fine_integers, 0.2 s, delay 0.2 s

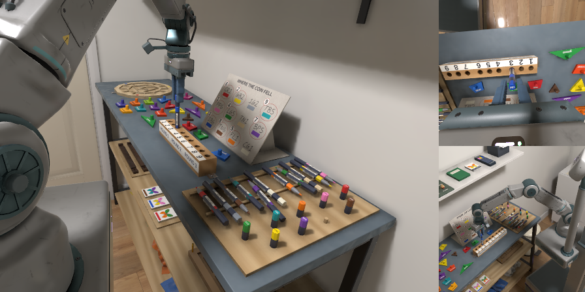R 375 544 149, 0 0 -100, -18 98 0, 21. Base. Camera 202 -280 391, 33 84 -43, 94 -33 7
37549,54387,14912,2904,-31264,-72,2064,0,0,0

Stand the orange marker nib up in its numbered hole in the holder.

37560,54369,18230,2904,-31268,-91,2006,-8,2,1
